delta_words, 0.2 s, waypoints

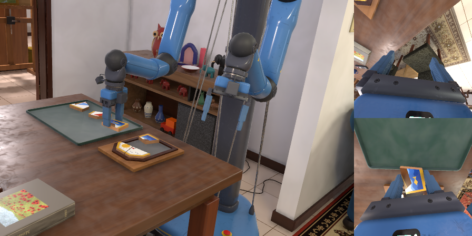R -187 489 1255, -1 100 0, 53 0 85, 56. L 165 355 982, -17 94 -29, 98 14 -12, 94. Base. Camera 558, 3 34 94, 100 -10 0

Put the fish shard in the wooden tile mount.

R right 113 down 4 near 52 cw 11 close 11 L right 0 B500501501
